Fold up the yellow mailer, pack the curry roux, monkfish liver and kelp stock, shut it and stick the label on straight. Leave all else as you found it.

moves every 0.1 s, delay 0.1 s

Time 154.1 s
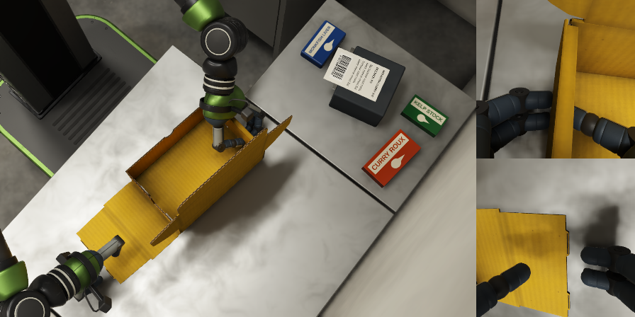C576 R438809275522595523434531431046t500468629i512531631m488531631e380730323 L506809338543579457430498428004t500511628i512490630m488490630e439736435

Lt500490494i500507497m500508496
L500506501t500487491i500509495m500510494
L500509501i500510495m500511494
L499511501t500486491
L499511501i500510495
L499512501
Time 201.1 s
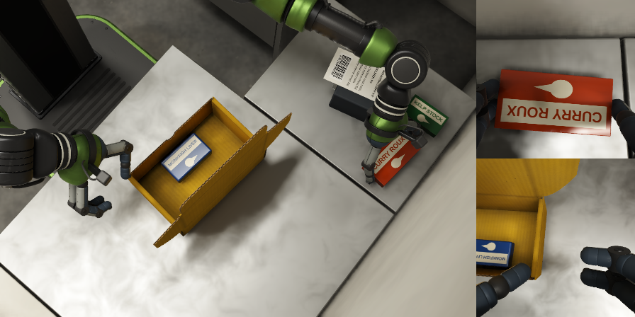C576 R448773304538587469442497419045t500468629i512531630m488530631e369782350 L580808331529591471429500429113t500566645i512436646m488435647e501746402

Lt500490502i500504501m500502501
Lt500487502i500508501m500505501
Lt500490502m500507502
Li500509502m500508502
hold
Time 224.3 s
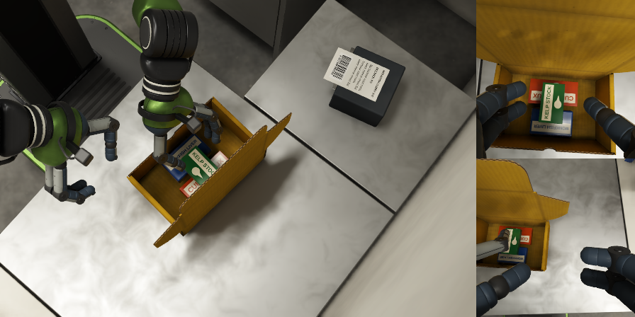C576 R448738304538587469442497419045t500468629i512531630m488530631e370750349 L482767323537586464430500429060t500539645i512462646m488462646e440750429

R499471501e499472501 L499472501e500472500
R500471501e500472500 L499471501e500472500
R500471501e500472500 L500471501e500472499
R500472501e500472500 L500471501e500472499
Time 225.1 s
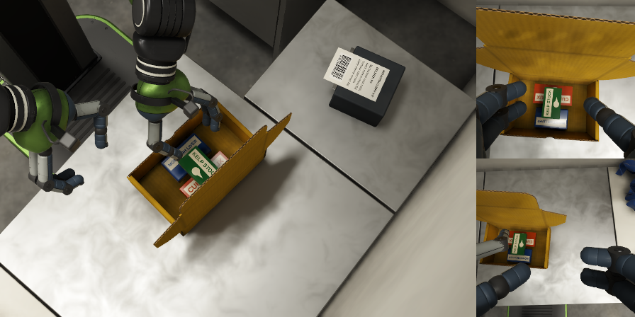C576 R447718304538587469442497419045t500468629i512531630m488530631e370729349 L482747323537586464430500429060t500539645i512462646m488462646e440729429

R500471501e500472500 L499472501e500472499
R500472501e500472500 L500472501e500472500
R499474501e498472502 L500475501e500472500
R499478501e495473505 L500478501e499472501
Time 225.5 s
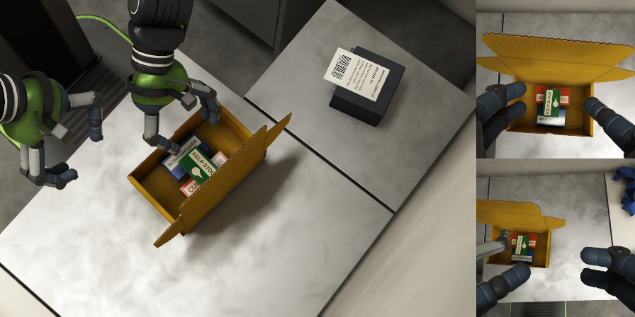C576 R448709304538587469442497419045t500468629i512531630m488530631e370720349 L482738322537586464429500429060t500539645i512462646m488462646e440720429

R499484501e496479504 L499484501e499479501
R499490501e497487503 L499489501e500487501
hold
hold
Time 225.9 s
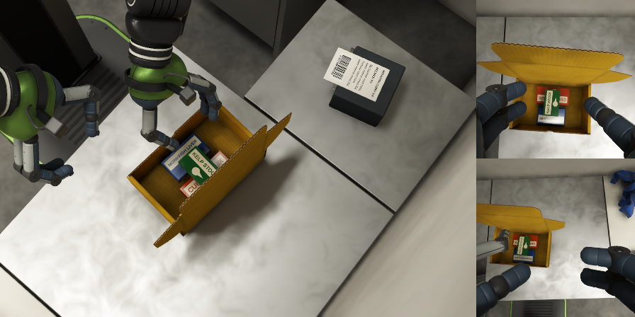C576 R447705304538587469442497419045t500468629i512531630m488530631e369715350 L482734323537586464430500429060t500539645i512462646m488462646e440714429

hold
hold
Lt500502501i500499501m500498501
L499499501t500511502i500490502m500489502
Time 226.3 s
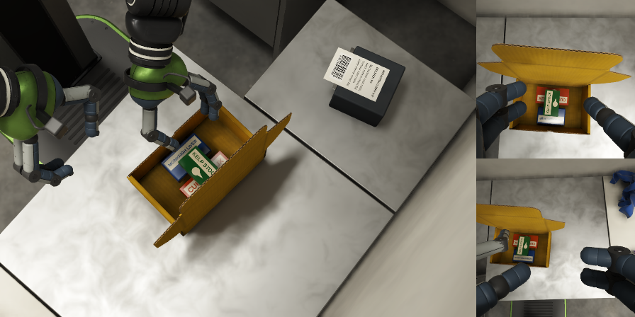C576 R448705304538587469442497419045t500468629i512531630m488530631e369714350 L482734322537586464430500429060t500539646i512461647m488462647e440714429

Lt500520503i500477503m500477503
Lt500527501i500474501m500474501
Lt500525499i500475498m500475498
Lt500516497i500484497m500484497
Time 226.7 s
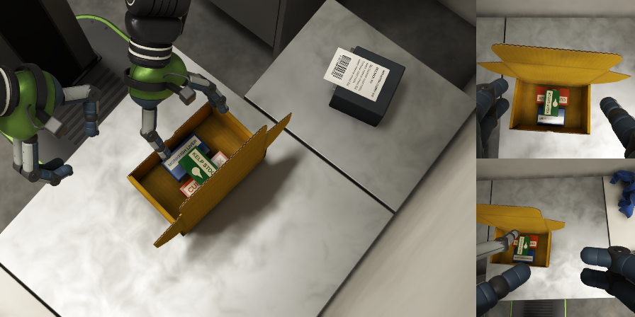C576 R448705304538587469442497419045t500468629i512531630m488530631e369714350 L482734322537586464430500429114t500566648i512435649m488435649e440714429

Lt500509498
hold
hold
R505510496494492495500 L503517510494506496500t500491500i500508500m500508500
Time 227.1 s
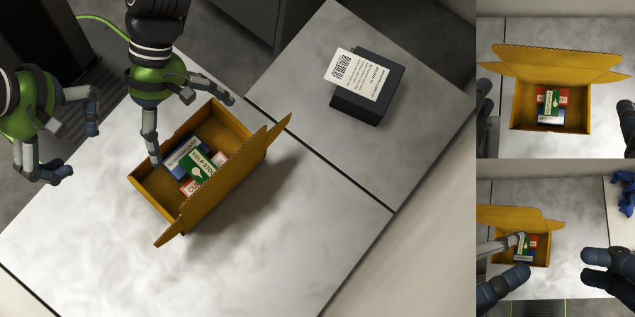C576 R448705304538587469442497419045t500468629i512531630m488530631e369714350 L482734322537586464430500429126t500575646i512426647m488426647e440714429

R510521491489484491500 L507536520489512491500t500488500i500512500m500512500
R514530486485477487500 L511551528487517487500
R516532485484475485500 L515552531488519485500t500491499i500510499m500510499
R516533484485474483500 L521551530492521484500t500490499i500510499m500510499
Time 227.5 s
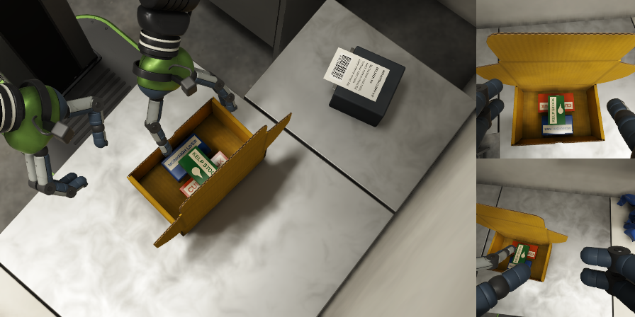C576 R452713300555577468460491409045t500468629i512531630m488530631e364715354 L485747329539576448419502441106t500562646i512439647m488439647e434715442

R517534483486474482500 L528548528496524482500t500489500i500511500m500511500
R517535482487474481500 L537542525500527481500t500489500i500512500m500512500
R517535481488474481500 L544535523503530480500t500488498i500512497m500512497
R517534481490475480500 L551526520505533481500t500489494i500512493m500512493
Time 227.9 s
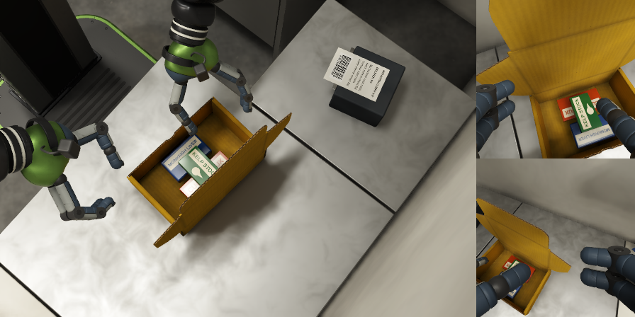C576 R459724294578559478485483402045t500468629i512531630m488530631e364715355 L496762338537567436408519467078t500549645i512454646m488454646e432715442

R517534482492475479500 L556519518507536482500t500488488i500513486m500513486
R518533482493474479500 L560512515509538484500t500488487i500510489m500510489
R518533482494474478500 L562507514509539487500t500496499i500501500m500501500
R518533481496474478500 L563504512510539493500t500498497i500501497m500501497
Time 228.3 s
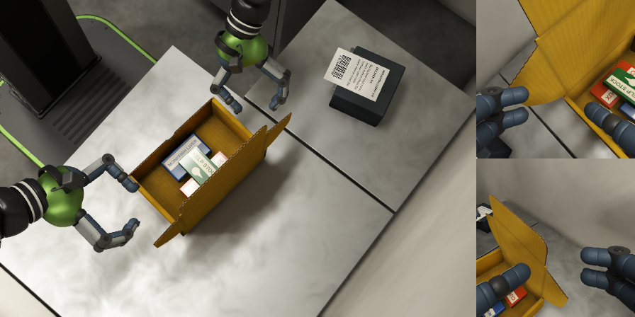C576 R464734289591540497506477403046t500468629i512531630m488530631e368714349 L512767343524566429407536503051t500535634i512467634m488467634e443714433

R517532482498476479500 L560502511510537498500t500500499i500500499m500500499
R511522488499483485500 L542500508508527501500t500496497i500503497m500503497
L522498505t500499496i500501497m500501497
R500503500 Lt500500499i500500499m500500499
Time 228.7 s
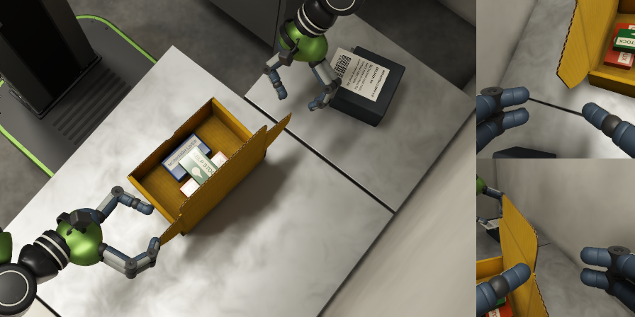C576 R470743284596520520525472407046t500468629i512531630m488530631e378711332 L530769346499573431416537541049t500534633i512467634m488467634e469707420

Lt500498499i500502499m500502499
Lt500500499i500499500m500499500
L499500501500500500500t500497499i500501499m500501499
Lt500496498i500503499m500503499
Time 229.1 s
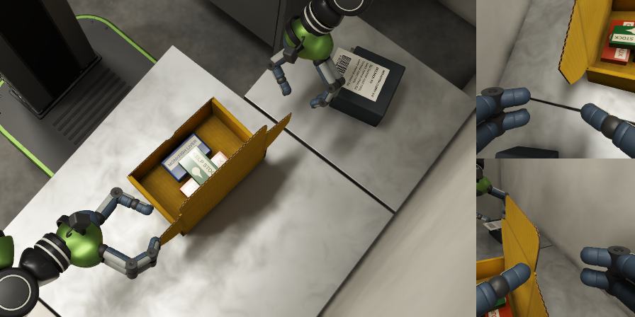C576 R470743284596519521526471408046t500468629i512531630m488530631e379711330 L530768347497573432417536543047t500533631i512468632m488468632e472705418

Lt500501500i500499500m500499500
L500499500t500497498i500503499m500503499
Lt500502499i500499499m500499499
L498498501i500500499m500500499
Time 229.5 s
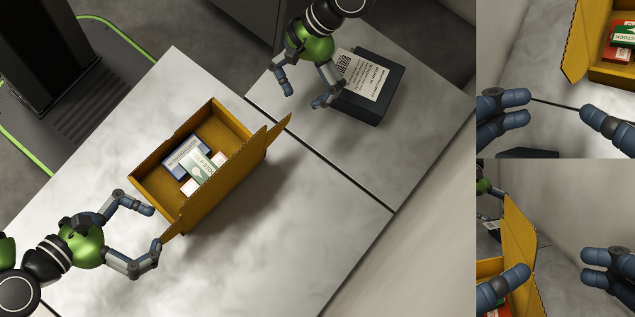C576 R470744284596519521526472408046t500468629i512531630m488530631e379710330 L531768346497573432417536543043t500530629i512470631m488470631e472705418

R497498503 Lt500502500
R498498502
hold
hold
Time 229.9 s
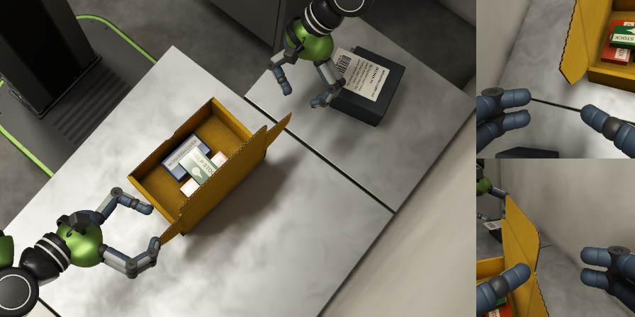C576 R470743284596519521526472408046t500468629i512531630m488530631e378711330 L530768346497573432417536543046t500532629i512469631m488469631e472705418

R509501507503499504500
R517503513506499509500t500504500i500496500m500496500
R524504518508499512500t500510500i500490500m500495500
R525504519508500512500i500490500m500495500
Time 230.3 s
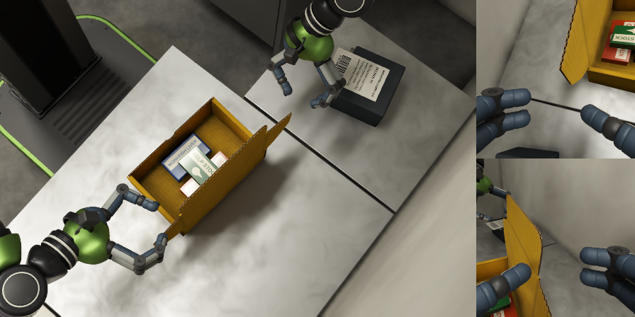C576 R473744287595524522528477407042t500470629i512529631m488529631e379710330 L530768346497573432417536543046t500532629i512469631m488469631e472705418

R523504518506500508500t500505500i500495500m500495500
R519504517t500503500i500497500m500495500
R516504516t500501500i500499500m500499500
R513503515t500504499i500497499m500498499
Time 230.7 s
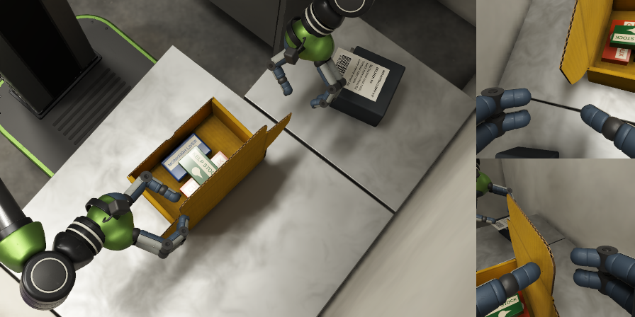C576 R481746293592531524530485406027t500478629i512521630m488523631e383710330 L530768346497573432417536543046t500532629i512469631m488469631e472705418

R509502511t500501500i500499500
Rt500503499i500497499m500496499
Rt500499501i500500501m500498501
Rt500503501i500497501m500497501
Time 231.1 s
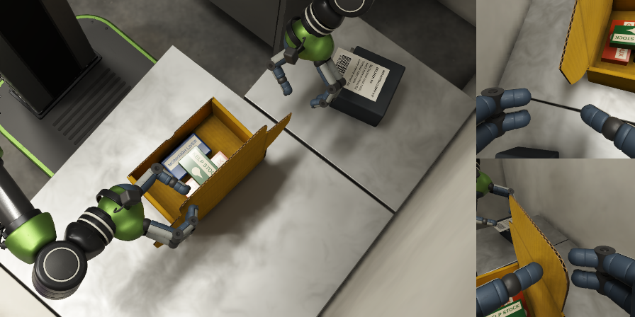C576 R484747296592531524530485406023t500480629i512519630m488520630e383710331 L530768346497573432417536543046t500532629i512469631m488469631e472705418

Rt500504501i500496501m500496501
Ri500495500m500495500
Rt500505500i500495500m500495500
Rt500505500i500495500m500495500
